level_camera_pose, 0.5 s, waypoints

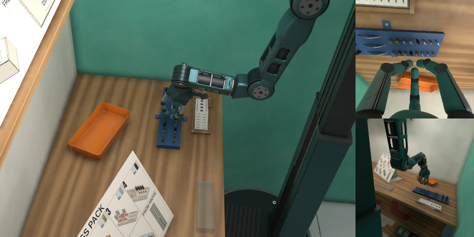R 49 1181 1230, -26 97 0, -49 -13 -86, 10, tips 0 -13 152, 11 7 153, -11 7 153. Base. Camera 1292, 4 70 71, 100 -6 0
R512795557474597500451487414010t500500500i500500500m500500500 B500500500

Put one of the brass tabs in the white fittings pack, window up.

R515806546479597485509487401010
